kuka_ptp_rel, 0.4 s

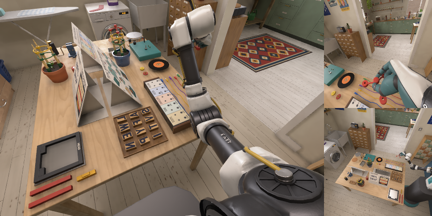R joints 49 22 96 -12 -98 83, 592 -454 392, 67 6 -74, 9 -100 0, 6, tips 15 33 124, 15 63 125, 7 45 63, -10 42 56, -22 41 51. Torso joints 371. Base. Head -27 47. Camera 73 -43 671, 59 -31 -74, -45 -89 1

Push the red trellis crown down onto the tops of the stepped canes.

PTP_REL {A1 -0.06, A2 0.16, A3 0.04, A4 0.19, A5 0.01, A6 0.08}
GRIP(0.0)
SET_base({forward 9.5, left 112.2, turn_left -1.43})
